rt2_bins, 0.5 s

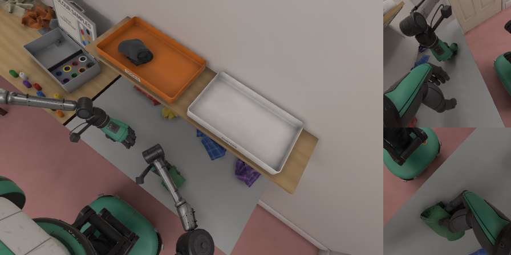R 452 -84 45, 9 -72 -69, -7 68 -73, 5, tips 19 30 126, 21 53 126, 4 49 126, -12 46 120, -27 49 109. L 435 152 131, -1 0 -100, -24 97 0, 49, tips 15 -15 124, 21 -79 126, 4 -79 126, -13 -80 122, -27 -82 109. Base. Camera 322 -179 978, 38 15 -91, 58 -81 11

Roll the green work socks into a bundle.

0 127 133 125 131 128 131 254 128 126 130 128 129 129 128 129 129 128 129 129 128 129 128 128 128 128 128 128 128 123 128 128 128 128 128 128 128 128 128 128 128 128 128 128 128 128 128 128
